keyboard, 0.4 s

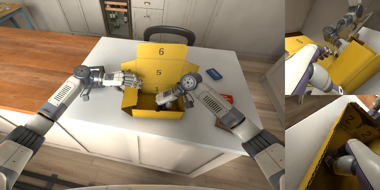R 104 599 366, 5 100 -5, -100 5 7, 0, tips 34 65 101, 21 42 63, 5 40 64, -10 38 59, -22 38 55. L -54 497 426, 67 73 14, -74 64 21, 96, tips 15 11 123, 21 -104 125, 3 -106 126, -13 -105 122, -27 -100 104. Base. Head 0 52. Camera 592, 0 79 62, 100 0 0

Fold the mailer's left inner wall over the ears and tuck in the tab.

L> d7 f1 s2 j1 thumb 1 1 -1 index 0 5 0 middle 0 6 0 ring 0 6 0 little 1 4 2
